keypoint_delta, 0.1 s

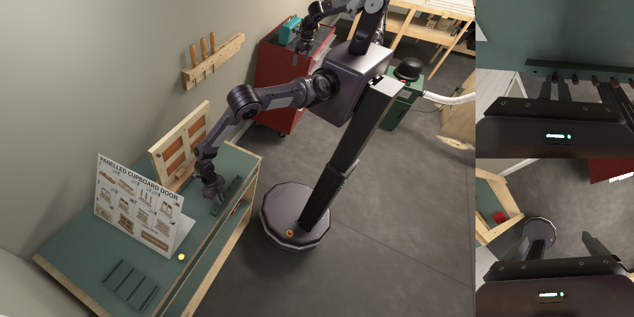R 410 720 1387, 0 100 0, 70 0 71, 110. L -32 994 583, 31 93 -18, 51 0 86, 11. Base. Camera 1050, 4 76 64, 100 -5 0

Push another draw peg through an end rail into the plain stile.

R500500500500500500500500500 L500494499494501491505501510 B500500500
